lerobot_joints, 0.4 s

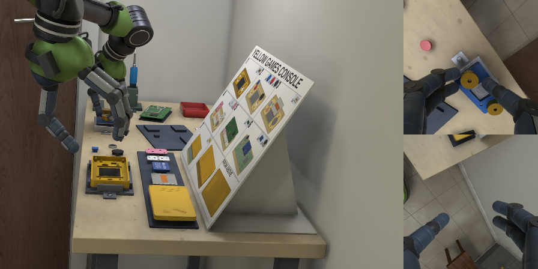R joints -12 -5 105 9 -112 13, 455 -121 189, 44 10 -89, 90 -3 44, 59, tips 0 -38 145, 12 38 147, -12 38 147. L joints 55 4 70 -39 -85 -71, 235 562 48, -1 0 -100, -92 40 1, 30, tips 0 24 145, 12 -23 146, -12 -23 146. Torso joints 832. Base. Camera 761 -967 443, -17 95 -26, 97 20 9
{"right_j1.pos": -12.4, "right_j2.pos": -5.3, "right_j3.pos": 105.4, "right_j4.pos": 9.1, "right_j5.pos": -112.4, "right_j6.pos": 13.4, "right_grip.pos": 47, "right_thumb_x.pos": 0.0, "right_thumb_y.pos": -38.5, "right_thumb_z.pos": 145.1, "right_index_x.pos": 11.5, "right_index_y.pos": 37.9, "right_index_z.pos": 146.6, "right_middle_x.pos": -11.5, "right_middle_y.pos": 37.9, "right_middle_z.pos": 146.6, "left_j1.pos": 54.9, "left_j2.pos": 4.2, "left_j3.pos": 69.7, "left_j4.pos": -39.4, "left_j5.pos": -85.4, "left_j6.pos": -71.0, "left_grip.pos": 24, "left_thumb_x.pos": 0.0, "left_thumb_y.pos": 24.0, "left_thumb_z.pos": 145.3, "left_index_x.pos": 11.5, "left_index_y.pos": -22.9, "left_index_z.pos": 146.2, "left_middle_x.pos": -11.5, "left_middle_y.pos": -23.4, "left_middle_z.pos": 146.4, "t1.pos": 831.5, "forward.pos": 0.0, "left.pos": 0.0, "turn_left.pos": 0.0}

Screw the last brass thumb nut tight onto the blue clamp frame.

{"right_j1.pos": -12.4, "right_j2.pos": -5.2, "right_j3.pos": 105.4, "right_j4.pos": 9.1, "right_j5.pos": -112.4, "right_j6.pos": 13.4, "right_grip.pos": 47, "right_thumb_x.pos": 0.0, "right_thumb_y.pos": -38.8, "right_thumb_z.pos": 145.1, "right_index_x.pos": 11.5, "right_index_y.pos": 38.8, "right_index_z.pos": 146.4, "right_middle_x.pos": -11.5, "right_middle_y.pos": 38.8, "right_middle_z.pos": 146.4, "left_j1.pos": 55.0, "left_j2.pos": 3.8, "left_j3.pos": 71.3, "left_j4.pos": -39.4, "left_j5.pos": -86.2, "left_j6.pos": -71.8, "left_grip.pos": 41, "left_thumb_x.pos": 0.0, "left_thumb_y.pos": 36.8, "left_thumb_z.pos": 145.0, "left_index_x.pos": 11.5, "left_index_y.pos": -36.0, "left_index_z.pos": 146.3, "left_middle_x.pos": -11.5, "left_middle_y.pos": -36.0, "left_middle_z.pos": 146.4, "t1.pos": 831.6, "forward.pos": 0.1, "left.pos": 0.0, "turn_left.pos": 0.0}
